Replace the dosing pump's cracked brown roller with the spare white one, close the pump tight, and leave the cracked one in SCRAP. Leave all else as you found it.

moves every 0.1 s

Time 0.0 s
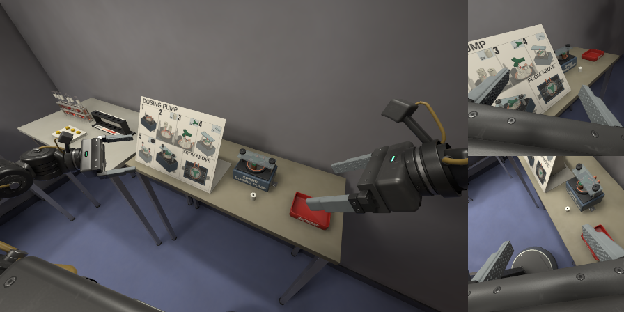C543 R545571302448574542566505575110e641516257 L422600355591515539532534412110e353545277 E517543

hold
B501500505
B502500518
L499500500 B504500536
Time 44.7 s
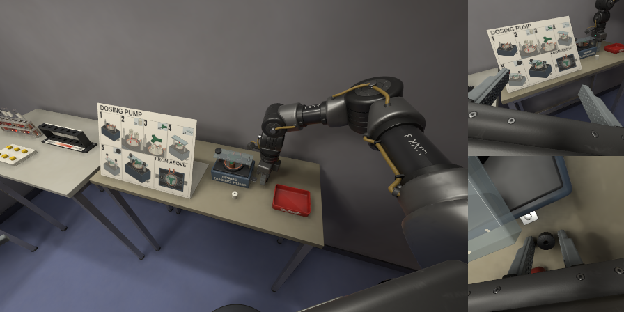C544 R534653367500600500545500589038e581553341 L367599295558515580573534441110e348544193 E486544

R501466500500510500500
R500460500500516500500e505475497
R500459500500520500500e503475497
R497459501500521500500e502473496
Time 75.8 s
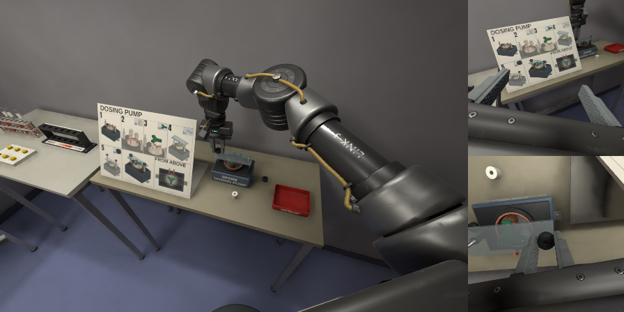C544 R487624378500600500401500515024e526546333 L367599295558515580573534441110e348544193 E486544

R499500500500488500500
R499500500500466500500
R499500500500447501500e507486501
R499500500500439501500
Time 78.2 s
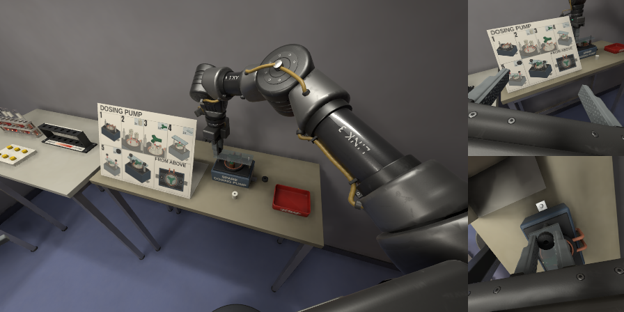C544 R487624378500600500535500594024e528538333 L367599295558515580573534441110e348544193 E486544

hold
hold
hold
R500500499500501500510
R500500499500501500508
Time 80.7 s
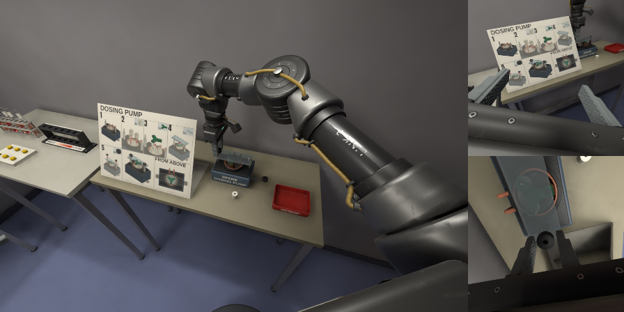C544 R486624378500600500468500405032e528542333 L367599295558515580573534441110e348544193 E486544

R500500500500562500500
R501500500500562500500e502502501
R500500499500563501500
R501499500500562500500e501503501
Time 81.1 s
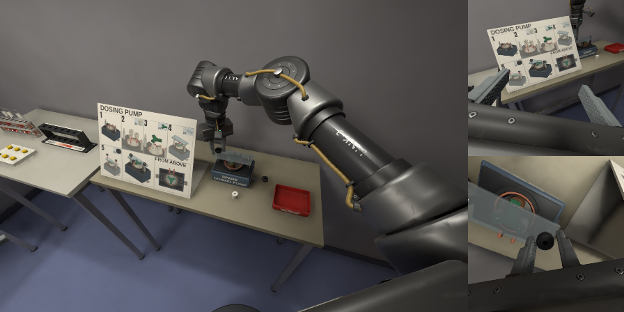C544 R486624378500600500405500469032e528543334 L367599295558515580573534441110e348544193 E486544

R500500500500551500500
R501500500500528500500
R500500499500509500500
hold
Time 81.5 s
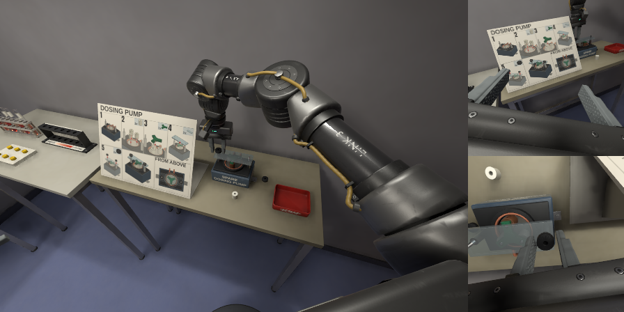C544 R486624378500600500401500515032e528544334 L367599295558515580573534441110e348544193 E486544

R500500500500500500480
hold
hold
hold
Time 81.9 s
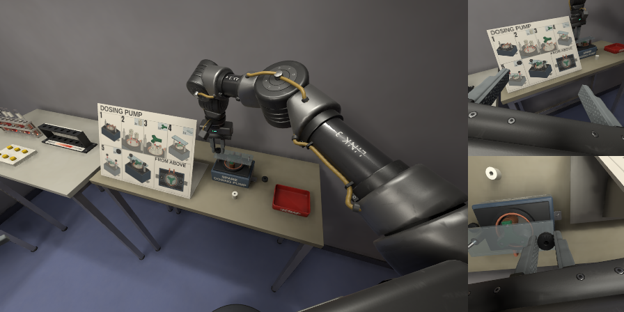C544 R486624378500600500401500515024e527545334 L367599295558515580573534441110e348544193 E486544

hold
hold
R500500500500487500500
R500500500500465500500e503491500
R500500500500447500500
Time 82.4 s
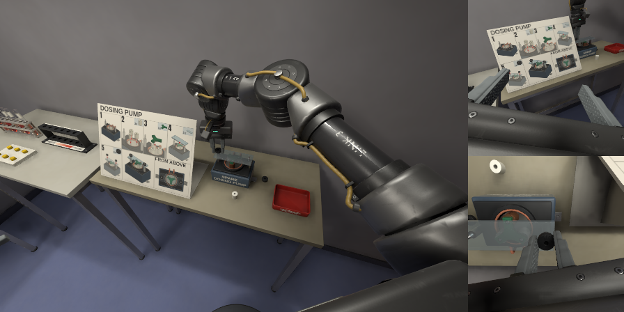C544 R487624378500600500400500496024e528543334 L367599295558515580573534441110e348544193 E486544

R499500500500440500500
R499500500500438500500
R499500500500437500500
R499500500500438500500e498493498
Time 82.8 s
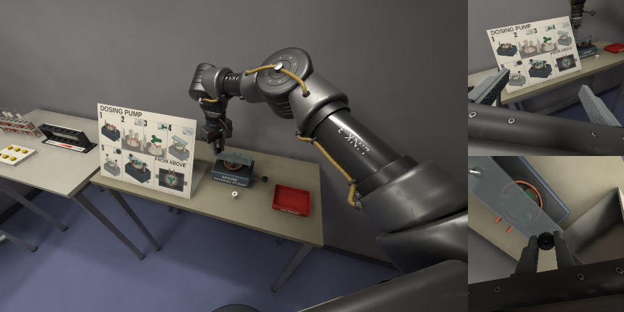C544 R487624378500600500434500425024e528539333 L367599295558515580573534441110e348544193 E486544

R499500500500437500500e499497499
R499500500499438500500e498500499
R499500500500438500500e499501500
R499500500500438500500e499501500
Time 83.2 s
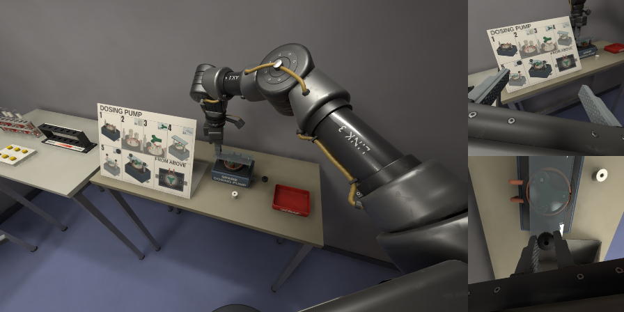C544 R487624378500600500512500401024e528538333 L367599295558515580573534441110e348544193 E486544

R499500499500438500500e499501500
R499500499500438500500e499501500
R499500499500438500500e498503500
R499500499500438500500
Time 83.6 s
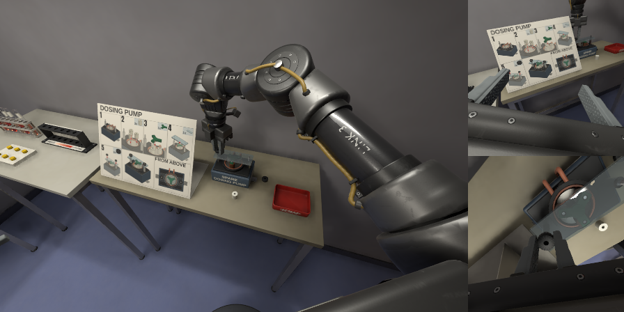C544 R487624378500600500581500441024e528538333 L367599295558515580573534441110e348544193 E486544

R499499499500437500500e498499499
R499499499500438500500e497499499
R499498498500438500500e498501500
R499498498500438500500e499500500
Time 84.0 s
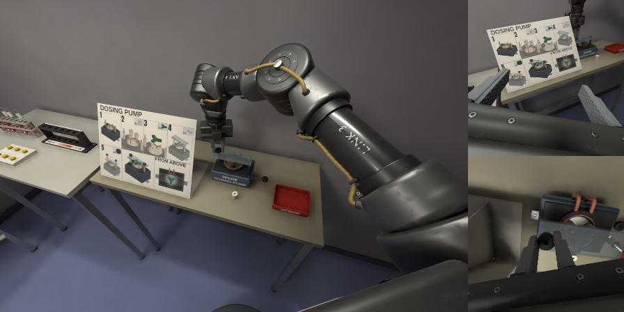C544 R487624378500600500598500521024e528537333 L367599295558515580573534441110e348544193 E486544

R500498498500438500500e499500500
R500497499500437500500e498499499
R500497499500438500500e498498499
R500499499500450500500
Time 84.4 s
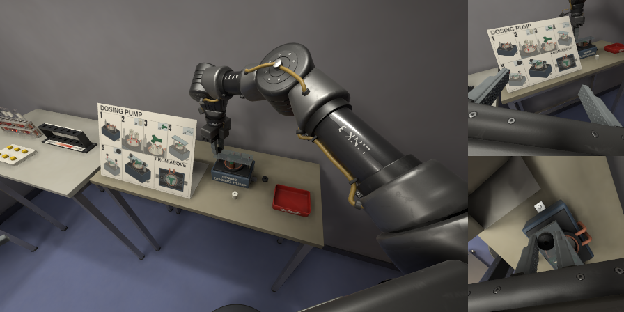C544 R486623378500600500550500587024e528537333 L367599295558515580573534441110e348544193 E486544

R500499500500472500500
R500500500
hold
hold
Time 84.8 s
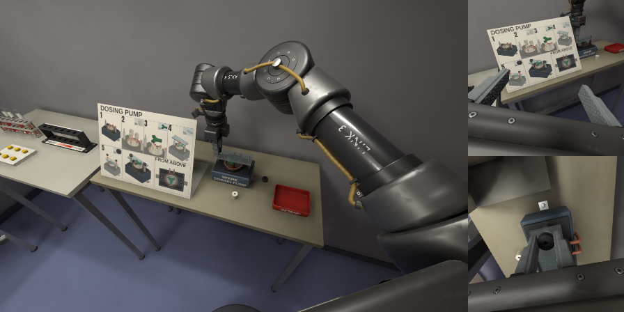C544 R486623378500600500527500596024e528536333 L367599295558515580573534441110e348544193 E486544

R501492499500501500500
R501484498500502500500
R501473490500506500500
R501472479500509500500
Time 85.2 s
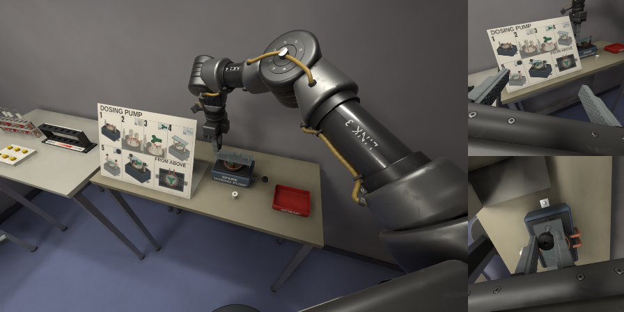C544 R487617376500600500532500595024e530533332 L367599295558515580573534441110e348544193 E486544

R502482463500512500500
R503499452499514500500
R503517448499514500500
R502529453499514500500
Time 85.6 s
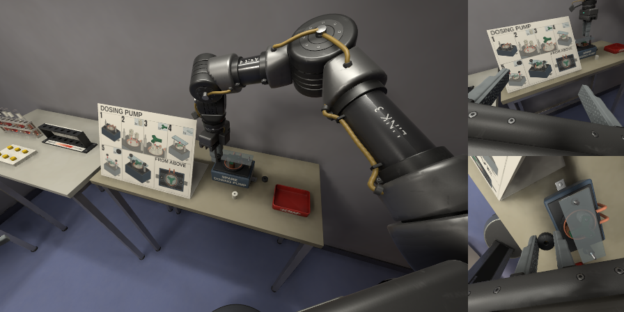C544 R487616361500600501547500589024e540528335 L367599295558515580573534441110e348545193 E486544

R501542463499514500500
R500550475500515500500
R500557487500514500500
R500557495500512500500
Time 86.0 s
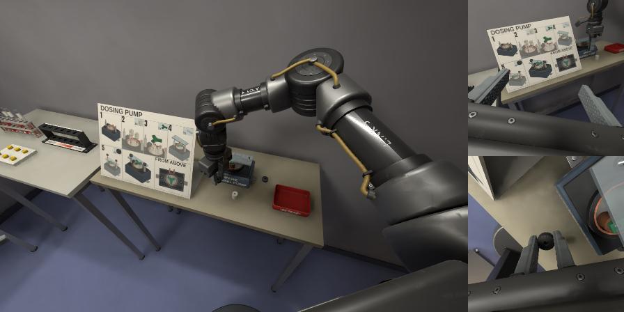C544 R488637350500600500564500577024e543540338 L367599295558515580573534441110e348544193 E486544

R501552499500510500500
R501543500500509501500
R501531500
R500520500500503500500
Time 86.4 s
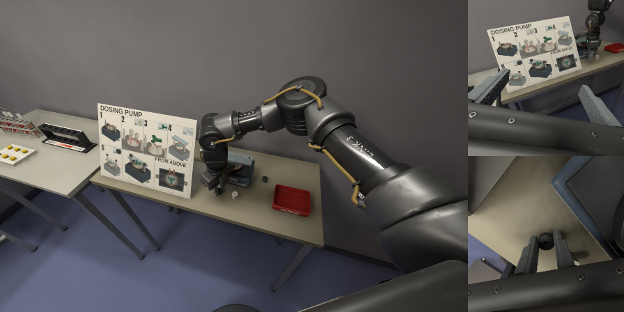C544 R488652350500600499571500570024e541553339 L367599295558515580573534441110e348544193 E486544

R500510500
hold
hold
hold
R500501500500500500514
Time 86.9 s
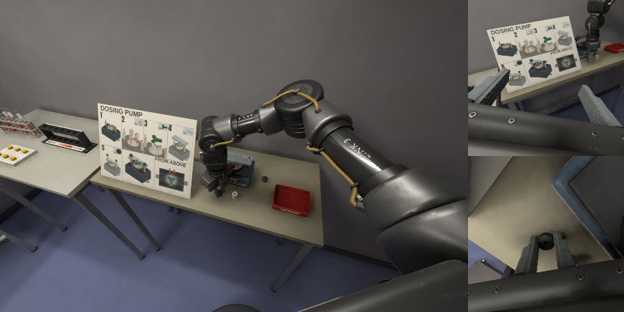C544 R488654350500600500572500569024e540555339 L367599295558515580573534441110e348544193 E486544

hold
hold
hold
R501497500
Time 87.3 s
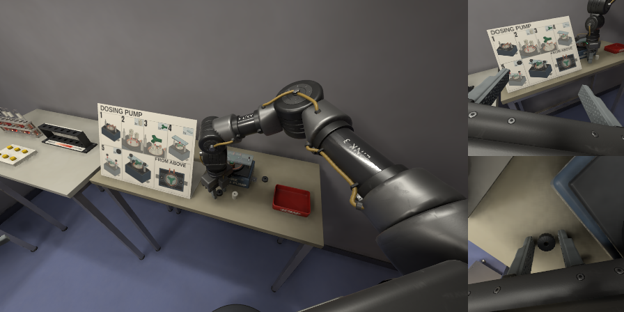C544 R488654350500600500572500569038e540555339 L367599295558515580573534441110e348544193 E486544

R501488500501499501500
R500476500502497502500
R498460501505493506500
R498451502507489510500
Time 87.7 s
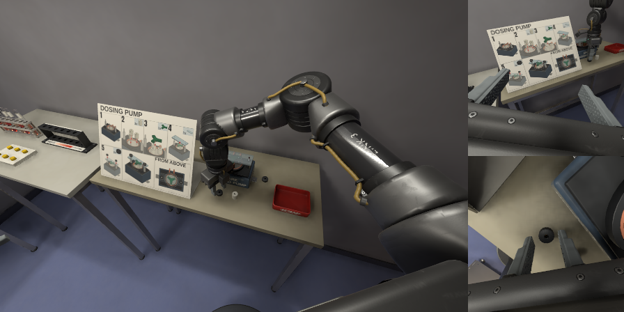C544 R488646350497600503569500572038e544550340 L367599295558515580573534441110e348544193 E486544

R499446505509487512500
R502449509510486512528
R506456515509486513500
R510463522508486513500
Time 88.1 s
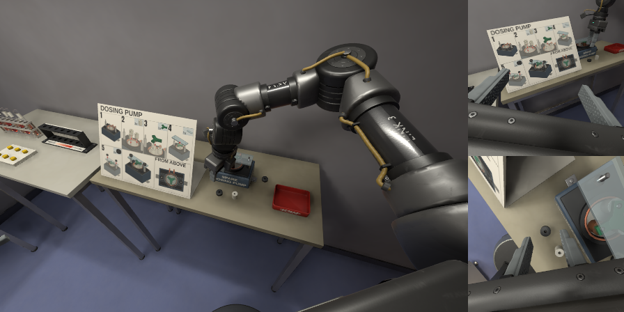C544 R488627353480597513555500584051e559538341 L367599295558515580573534441110e348545193 E486544

R516472530507486514500
R520480535507486514500
R524487539506487514500e553509495
R524492539506488513500e546512494
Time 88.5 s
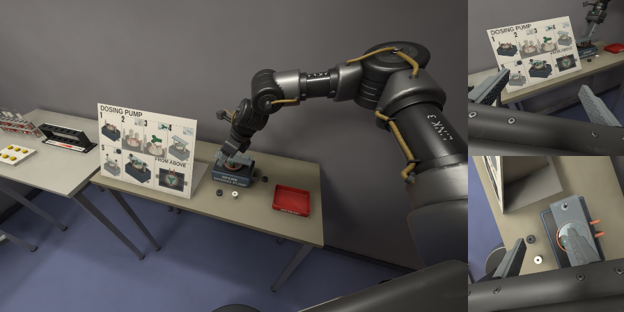C544 R495618366460590516538501592066e580537339 L367599295558515580573534441110e348544193 E486544

R518500530505490511500e534514495
R511507518504492509500
R504508508
R501504503501498502500
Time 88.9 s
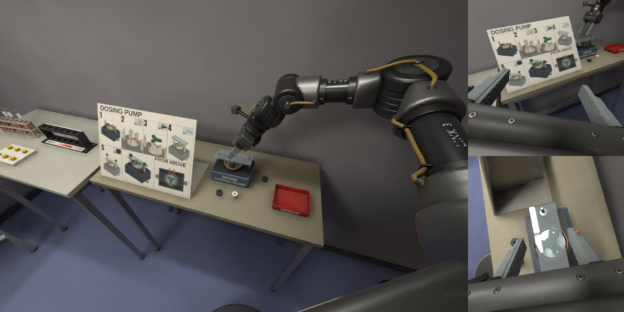C544 R500619375447584515528500596066e590543338 L367599295558515580573534441110e348544193 E486544

hold
hold
hold
R500508499
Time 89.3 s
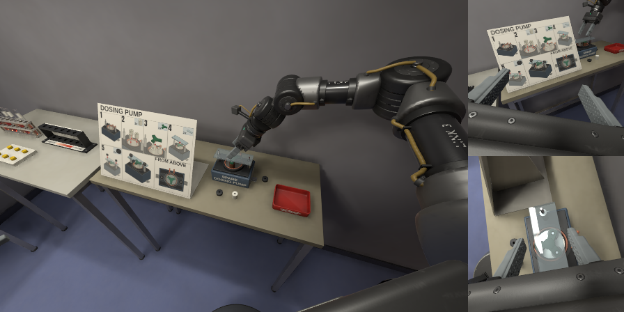C544 R500619375447583515527500596066e591543338 L367599295558515580573534441110e348544193 E486544

R500516499
R500519499
R500515500
R500509500
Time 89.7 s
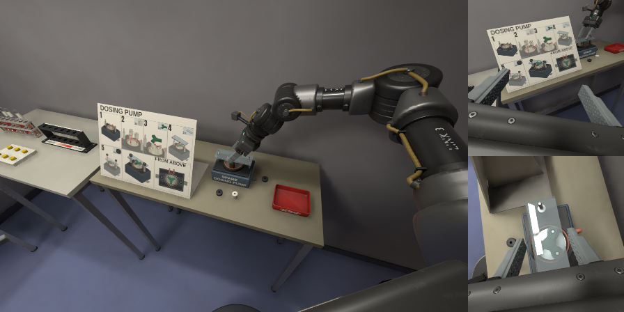C544 R500625374447584515527500596066e590547339 L367599295558515580573534441110e348544193 E486544

hold
hold
R501500500500500500476
hold
